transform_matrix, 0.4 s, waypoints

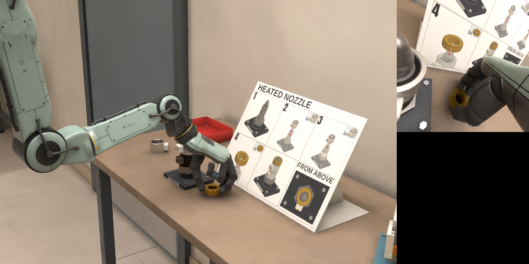R 553 -151 877, 0 0 -100, 68 -73 -1, 36, tips 20 27 148, 31 84 150, 8 82 150, -13 52 67. Camera -535 -1095 1561, 69 63 -34, 67 -74 -1
matrix: 0.731 0.682 -0.004 0.553 0.682 -0.731 0.004 -0.151 0.000 -0.006 -1.000 0.877; gripper: 0.036; thumb: 0.020 0.027 0.148; index: 0.031 0.084 0.150; middle: 0.008 0.082 0.150; ring: -0.013 0.052 0.067

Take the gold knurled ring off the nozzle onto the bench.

matrix: 0.739 0.674 0.002 0.553 0.674 -0.739 0.003 -0.150 0.003 -0.001 -1.000 0.868; gripper: 0.021; thumb: 0.022 0.053 0.142; index: 0.029 0.070 0.146; middle: 0.008 0.071 0.146
